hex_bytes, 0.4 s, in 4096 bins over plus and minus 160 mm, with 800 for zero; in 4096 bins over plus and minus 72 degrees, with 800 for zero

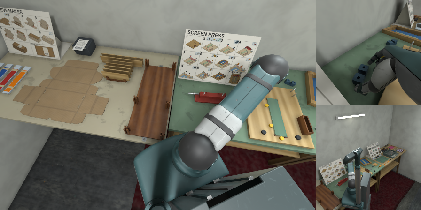R 641 755 658, -5 79 61, 100 0 8, 45, tips 15 6 124, 15 88 125, 6 44 74. Base. Camera 766, 0 87 50, 100 0 0

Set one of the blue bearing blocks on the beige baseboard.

80480389C8067FF7FD866800800800800800800800800800800800800
